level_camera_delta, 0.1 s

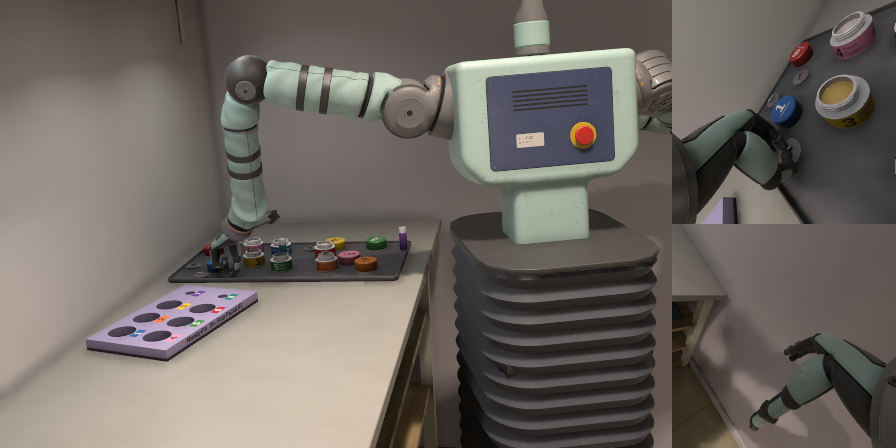R 475 381 1866, -1 100 0, -7 0 100, 81, tips 13 -10 103, 18 89 104, 3 90 105. L -286 537 1690, 0 100 0, 84 0 -54, 0, tips 15 -32 89, 16 -44 90, 5 -36 59. Base. Camera 544, -2 25 97, 100 8 0

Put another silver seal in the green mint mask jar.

R500500500t500500500m500500500 L504479502500502500500t501497499i500502499m500500498 B500500500
